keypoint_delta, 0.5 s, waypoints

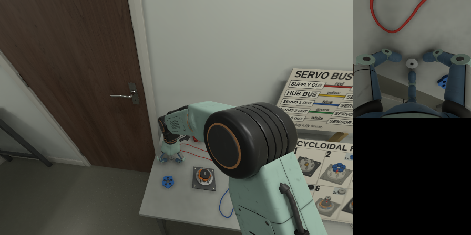R -27 623 391, 0 100 0, -2 0 -100, 47, tips 0 -32 132, 28 16 132, -27 16 132. Base. Camera 625, 0 66 75, 100 0 0

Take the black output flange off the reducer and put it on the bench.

R508443495501500504500500495t500500500i501500500m499500500
